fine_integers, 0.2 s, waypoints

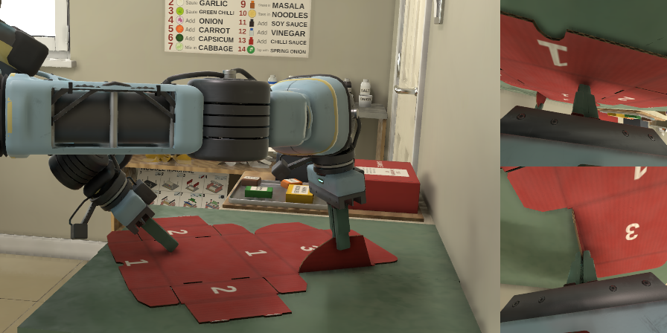R 671 -54 850, 17 0 -99, 0 100 0, 2. L 421 90 818, 71 0 -71, 0 100 0, 0. Base. Camera 160 -1016 1192, 33 92 -20, 94 -33 4
67120,-5414,84978,27,29692,-50,227,42139,8969,81835,-12,23536,-25,0,0,0,0

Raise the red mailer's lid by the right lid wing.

65979,-5398,87170,12,29735,71,395,42226,8912,81092,0,23745,-87,24,13,-33,4
